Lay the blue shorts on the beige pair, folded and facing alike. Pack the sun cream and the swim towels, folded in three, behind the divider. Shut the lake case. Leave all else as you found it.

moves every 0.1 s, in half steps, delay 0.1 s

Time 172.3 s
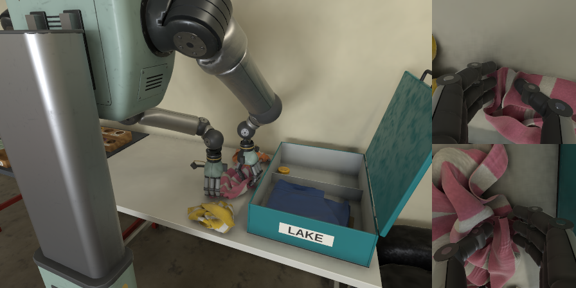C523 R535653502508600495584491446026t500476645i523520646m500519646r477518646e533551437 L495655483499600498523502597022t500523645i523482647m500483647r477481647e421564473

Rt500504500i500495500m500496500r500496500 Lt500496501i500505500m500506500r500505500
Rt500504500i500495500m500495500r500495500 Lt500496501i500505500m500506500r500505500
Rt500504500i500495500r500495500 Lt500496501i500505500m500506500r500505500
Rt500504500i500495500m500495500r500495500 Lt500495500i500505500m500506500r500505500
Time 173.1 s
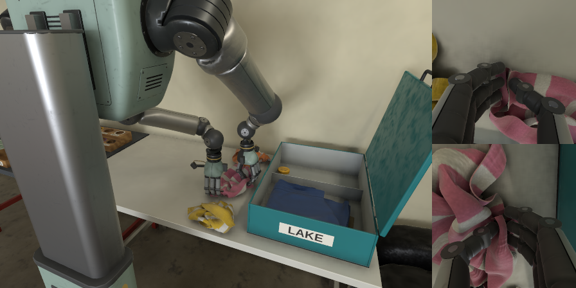C523 R535653502508600495584491446009t500484645i523509647m500510647r477507647e533551437 L495655483500600497523503597004t500516646i523493647m500494648r477492647e421564473

Rt500505500i500495500m500494499r500494499 Li500506499r500506499
Rt500505500i500495500m500493499 Lt500495498i500501499m500505498r500501499
Rt500505500i500495500 Lt500490496i500503498m500507497r500502498
Rt500506500m500494499 Lt500486494i500504497m500510496r500504497
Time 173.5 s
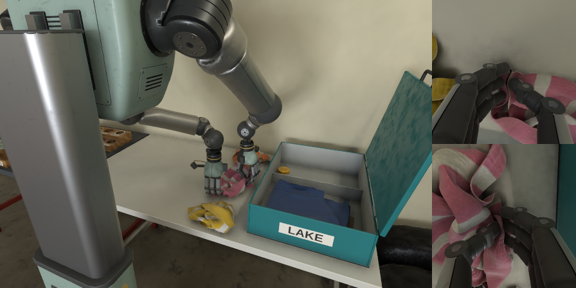C523 R535653502507600495584491446001t500487645i523503647m500506647r477502647e533551437 L495655483500600497523503597004t500515645i523498647m500494647r477498646e421564473

Rt500506498i500497499m500495498r500497499 Lt500487495
Rt500512495i500495497m500492496r500495498 Li500503498
Rt500516492i500493496m500489495r500493497
hold
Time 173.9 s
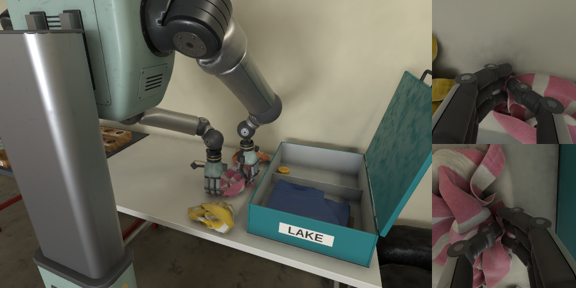C523 R535653502507600495584491446001t500488646i523500646m500506648r477499646e533551437 L495655483499600497523503597000t500512644i523502644m500494647r477499645e421564473

Re500492507 Li500501500
Ri500497499
hold
R501500497
